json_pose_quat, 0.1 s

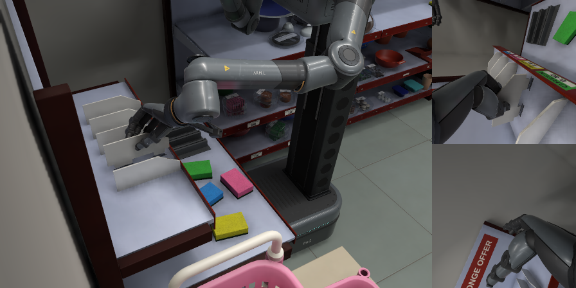R 545 -86 554, 70 70 15, 71 -67 -20, 96, tips 17 -13 122, 29 106 124, 6 107 125, -18 107 121. L 731 309 280, 70 -4 -71, 9 100 3, 0, tips 17 -40 123, 24 -54 125, 6 -53 124, -13 -51 121. Camera 884 1040 898, -33 -68 -65, -90 43 0
{"right": {"position": [0.545, -0.086, 0.554], "rotation": [0.361, -0.626, -0.186, -0.666], "gripper": 0.096, "thumb": [0.017, -0.013, 0.122], "index": [0.029, 0.106, 0.124], "middle": [0.006, 0.107, 0.125], "ring": [-0.018, 0.107, 0.121]}, "left": {"position": [0.731, 0.309, 0.280], "rotation": [0.379, 0.046, 0.924, -0.005], "gripper": 0.000, "thumb": [0.017, -0.040, 0.123], "index": [0.024, -0.054, 0.125], "middle": [0.006, -0.053, 0.124], "ring": [-0.013, -0.051, 0.121]}}

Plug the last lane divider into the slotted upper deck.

{"left": {"position": [0.731, 0.309, 0.275], "rotation": [0.378, 0.046, 0.925, -0.005], "thumb": [0.023, -0.077, 0.102], "index": [0.022, -0.029, 0.112], "middle": [0.006, -0.043, 0.118], "ring": [-0.013, -0.046, 0.118]}}
